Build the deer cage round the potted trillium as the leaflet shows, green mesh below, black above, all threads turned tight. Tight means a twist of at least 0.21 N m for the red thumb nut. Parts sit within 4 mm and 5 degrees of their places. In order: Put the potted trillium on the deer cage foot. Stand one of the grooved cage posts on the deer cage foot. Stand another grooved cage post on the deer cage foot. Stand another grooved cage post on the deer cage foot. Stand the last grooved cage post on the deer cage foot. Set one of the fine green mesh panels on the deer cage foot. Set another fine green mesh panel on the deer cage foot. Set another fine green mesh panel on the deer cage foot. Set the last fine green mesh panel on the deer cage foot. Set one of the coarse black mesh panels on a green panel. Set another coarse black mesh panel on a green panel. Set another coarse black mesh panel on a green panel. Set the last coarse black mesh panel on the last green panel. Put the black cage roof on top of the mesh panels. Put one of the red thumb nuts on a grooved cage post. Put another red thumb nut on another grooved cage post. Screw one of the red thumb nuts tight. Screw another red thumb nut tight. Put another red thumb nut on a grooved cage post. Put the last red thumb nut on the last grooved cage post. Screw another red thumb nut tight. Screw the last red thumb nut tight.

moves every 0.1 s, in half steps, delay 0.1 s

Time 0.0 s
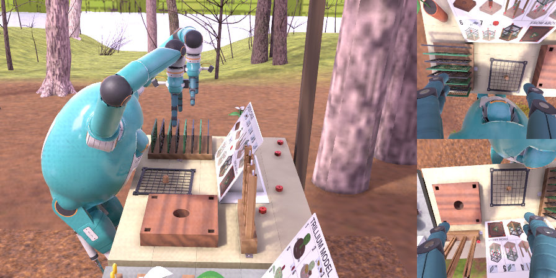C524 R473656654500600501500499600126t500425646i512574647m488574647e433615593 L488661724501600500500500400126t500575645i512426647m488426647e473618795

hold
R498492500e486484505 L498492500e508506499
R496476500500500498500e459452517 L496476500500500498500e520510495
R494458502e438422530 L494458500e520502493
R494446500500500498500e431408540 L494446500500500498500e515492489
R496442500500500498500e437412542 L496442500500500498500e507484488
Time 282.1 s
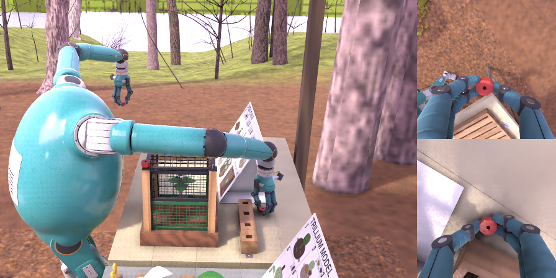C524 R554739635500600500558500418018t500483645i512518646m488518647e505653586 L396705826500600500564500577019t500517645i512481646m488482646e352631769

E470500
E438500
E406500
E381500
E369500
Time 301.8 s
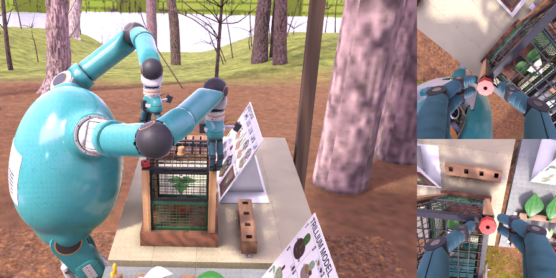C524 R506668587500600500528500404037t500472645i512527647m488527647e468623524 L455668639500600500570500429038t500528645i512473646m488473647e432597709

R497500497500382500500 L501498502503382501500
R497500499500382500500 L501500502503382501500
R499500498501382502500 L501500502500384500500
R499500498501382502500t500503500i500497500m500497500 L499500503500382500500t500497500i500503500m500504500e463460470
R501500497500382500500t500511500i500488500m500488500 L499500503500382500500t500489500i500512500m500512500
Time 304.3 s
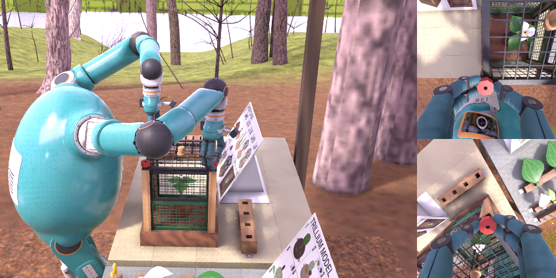C524 R507668587500600500441500419020t500482645i512520646m488517646e468623524 L455668639500600500485500401021t500519645i512483646m488481647e438606711

R501500497499612498500 L496500501500612500500t500485494i500509497m500512496e511524503
R501498497499610498500 L496498501498610501500
R499498498500610500500t500513495i500490497m500490497 L497498503497612499500e510524505
R499500498500610500500t500514494i500489496m500489496 L497498503499610498500
R499500498500612500500t500513495i500490497m500490497 L497498503499610498500
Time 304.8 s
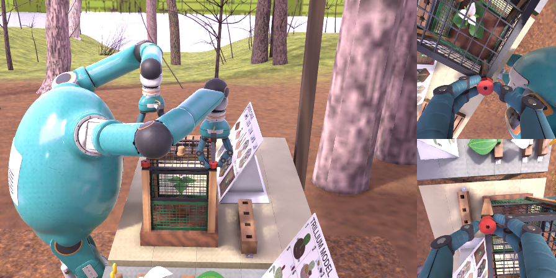C524 R507669586500600500401500512020t500482645i512520646m488517646e468623524 L454668639500600500406500465020t500519645i512483646m488481647e441614712

R497500499500612500500t500514494i500489496m500489496 L499498503500612500500
R497500499500610500500 L499498503500610500500
R497498499499610498500t500513495i500490497m500490496 L501498502500610500500t500488495i500509497m500511496e510526499
R498498501499608498500t500514494i500489496m500489496 L501498502498610501500t500489496i500508497
R498500501500610500500t500513495i500490497m500491497 L501498502498612501500t500491497i500507498m500509497
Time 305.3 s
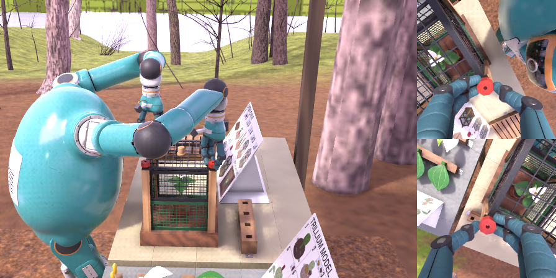C524 R507669586500600500461500592020t500482645i512520646m488517646e467623523 L454668640500600500423500564020t500519645i512483646m488481647e445623712

R498500501500606500500t500514494i500489496m500489496 L501498502499606498500t500489495i500508497m500511496
R498498501500570500500t500513495i500491497m500491497 L501498502499568498500t500487495i500509497m500512496
R498500501500526500500t500510497i500493498m500493498 L500498500500526500500t500491496i500506497m500509497
L500498500t500491497i500506498
hold
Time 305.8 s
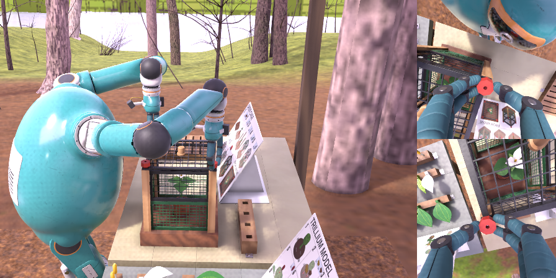C524 R506669585500600500522500597020t500481645i512520646m488517646e467623523 L454668640500600500475500597021t500519645i512482646m488481647e447629711

Rt500510496
hold
hold
L501500502
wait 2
R501500502500502500500t500508497i500494498m500494498 L500500500500502500500t500492497m500507498
R501500502500504500500t500503499i500498499m500498499 Lt500497499i500502499m500503499
R498500501500502500500t500499500i500501500m500501500 Lt500501500i500499500m500499500
R498500501500496500500t500498500i500502500m500502500 L501500502500498500500t500502500i500498500m500498500
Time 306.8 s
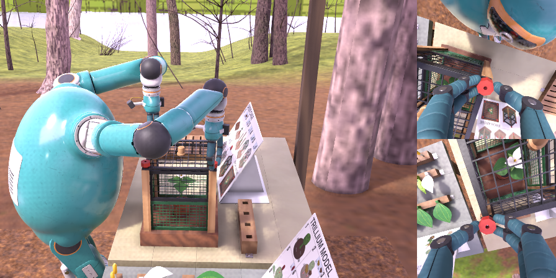C524 R506669586500600500523500597021t500481645i512520646m488518646e467623523 L454668640500600500476500597021t500519645i512482646m488480647e447629711

R500500500500492500500t500497500i500503500m500503500 L500500500500492500500t500503500i500497500m500497500
R500500500500482500500t500496500i500504500m500504500 L500500500500480500500t500504500i500496500m500496500
R500498500500442500500t500494500i500506500m500508500 L498500501500444500500t500506500i500493500m500494500
R503498501500402500500i500504500 L497500499501404502500
R503500501501386502500t500496500 L499500498503386501500
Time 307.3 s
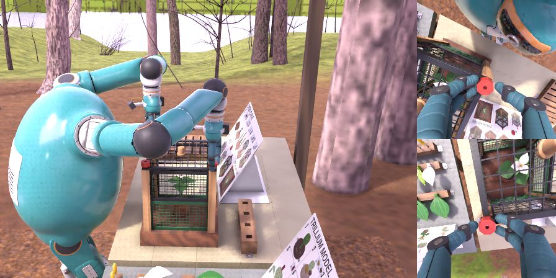C524 R506669586500600500501500600030t500476645i512524646m488522646e467623523 L454668640500600500455500589031t500524645i512477646m488476647e446628712

R502500499501384502500m500502500 L499500498503382501500t500502500
R502500499500382500500 L499500498500382500500
R501500502500382500500 L499500498500382500500e486462502
R501500504500382500500 L499498498501382502500
R501500502500382500500 L501498497503382501500m500501499
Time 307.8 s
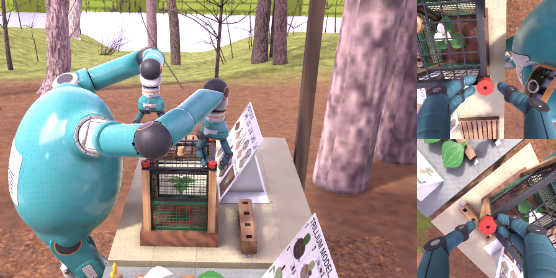C524 R507669586500600500411500546038t500472645i512527646m488527646e468623524 L454668639500600500400500500038t500528645i512473646m488472647e444619712

R501500502500382500500 L502500499502382499500
R499500503500382500500 L502500499500382500500
R499500503500382500500 L502500499500384500500e480460498
R499500503500382500500 L502500499501382502500
R498500501500384500500 L502500499501382502500
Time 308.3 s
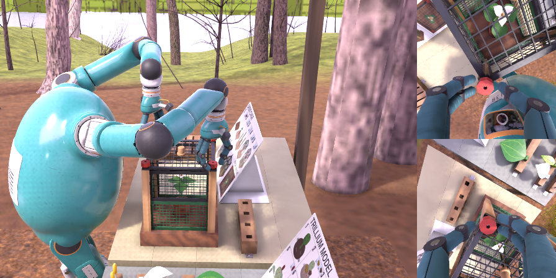C524 R507669587500600500421500439038t500472645i512527646m488527646e468624524 L455668639500600500457500410038t500528645i512473646m488474646e439609712

R498500501501382502500 L502500499502382499500
R498500501501382502500 L503500501502384499500e476458491
R498500501500384500500 L503500501501384502500
R497500499500382500500 L503500501501382502500
R497500499500382500500 L501500502502382499500
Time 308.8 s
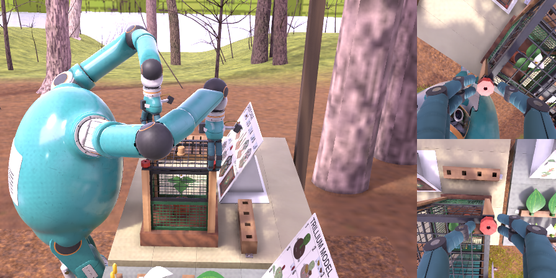C524 R506669587500600500520500402038t500472645i512527646m488527646e468624524 L455668639500600500563500422038t500528645i512473646m488474646e434599709

R497500499500382500500 L501500502502382499500e470456480
R499498498500384500500 L501500502500384500500
R499500498501384502500 L501498502500384500500
R499502498501382502500t500504500i500497500m500496500 L501500504501382502500t500497500i500504500m500503500e465460471
R501500497500382500500t500511500i500489500m500488500 L501500502501382502500t500489500i500512500m500511500
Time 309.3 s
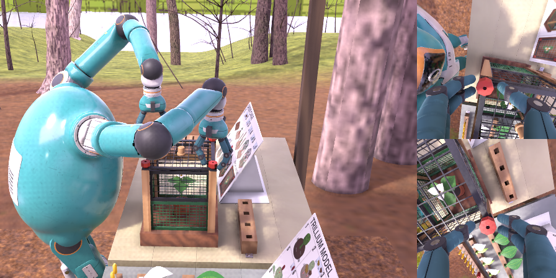C524 R506669586500600500597500475038t500472645i512527646m488527646e468624523 L455668640500600500597500523038t500528645i512473646m488474646e426588704

R501500497500388500500t500511500 L498500501502390499500
R499498498500424500500t500502500i500498500m500498500 L498500501502424499500t500499500i500501500m500501500
R499500498500464500500t500506497i500497498m500497498 L501500502500462500500t500499498i500501498m500501498e495496497
Rt500512495i500492497m500492496 L503500501500492500500t500492496i500504497m500505497
R501500502500510500500t500514494i500489496m500489496 L501500502500512500500t500488495i500509497m500509497e513512513
